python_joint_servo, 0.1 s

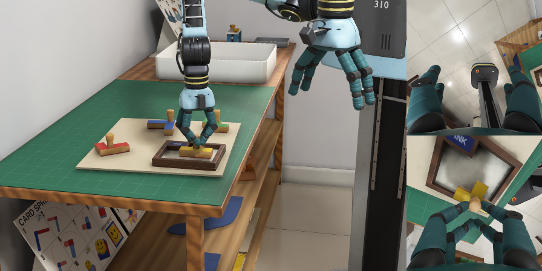R joints -52 126 27 116 99 -54 -103, 414 -281 88, 1 2 -100, -87 50 0, 15, tips 19 -15 131, 19 17 131, -19 5 130, -19 -5 130. L joints 114 32 -101 75 -71 98 -48, 541 173 320, 0 0 -100, 0 -100 0, 112, tips 19 66 131, 19 -66 131, -19 -66 131, -19 66 131. Torso joints 669. Base. Camera 1440 736 624, -67 -66 -34, -69 72 -1
right.servo_j([-0.901, 2.199, 0.478, 2.032, 1.722, -0.935, -1.789])
right.gripper.move(0.015)
right.move_thumb(0.019, -0.015, 0.131)
right.move_index(0.019, 0.017, 0.131)
right.move_middle(-0.019, 0.005, 0.130)
right.move_ring(-0.019, -0.005, 0.130)
left.servo_j([1.997, 0.552, -1.761, 1.304, -1.233, 1.702, -0.831])
left.gripper.move(0.112)
left.move_thumb(0.019, 0.066, 0.131)
left.move_index(0.019, -0.066, 0.131)
left.move_middle(-0.019, -0.066, 0.131)
left.move_ring(-0.019, 0.066, 0.131)
torso.move(0.669)
base.move(0.000, 0.000, 0.000)

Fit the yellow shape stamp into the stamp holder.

right.servo_j([-0.922, 2.217, 0.481, 2.021, 1.722, -0.929, -1.783])
right.gripper.move(0.000)
right.move_thumb(0.019, 0.000, 0.125)
right.move_index(0.019, -0.008, 0.119)
right.move_middle(-0.019, -0.016, 0.118)
right.move_ring(-0.019, 0.016, 0.118)
